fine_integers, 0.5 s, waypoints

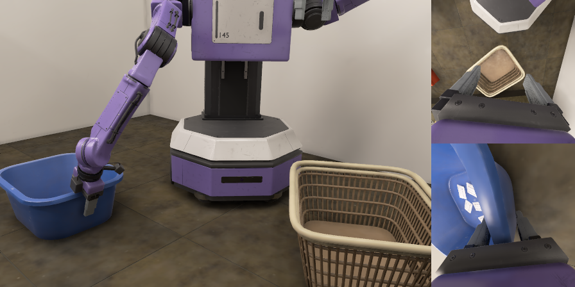R 365 -494 92, -32 -29 -90, 67 61 -43, 54. L 297 181 644, 0 0 -100, -46 89 0, 94. Camera 1405 -172 610, -95 7 -30, 7 100 2
36532,-49424,9204,-11677,-26580,5977,5397,29677,18088,64414,7409,-30522,24,9400

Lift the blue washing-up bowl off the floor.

36542,-49405,9732,-11675,-26569,5980,12,29675,18082,64437,7408,-30521,19,9400
